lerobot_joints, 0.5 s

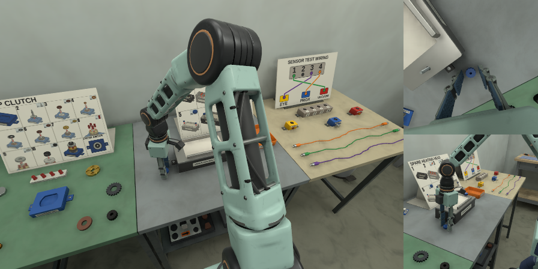R joints 6 38 25 106 -23 41 -39, 499 114 25, 0 1 -100, -94 34 0, 45. Torso joints 358. Base. Camera 0 110 650, 71 -22 -67, -30 -95 0
{"j1.pos": 6.3, "j2.pos": 37.9, "j3.pos": 25.1, "j4.pos": 105.8, "j5.pos": -22.5, "j6.pos": 41.1, "j7.pos": -38.8, "grip.pos": 32, "t1.pos": 357.5, "forward.pos": 0.0, "left.pos": 0.0, "turn_left.pos": 0.0}

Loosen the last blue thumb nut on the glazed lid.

{"j1.pos": 2.3, "j2.pos": 30.3, "j3.pos": 18.8, "j4.pos": 104.4, "j5.pos": -12.0, "j6.pos": 47.1, "j7.pos": -11.9, "grip.pos": 32, "t1.pos": 357.5, "forward.pos": 0.0, "left.pos": 0.0, "turn_left.pos": 0.0}
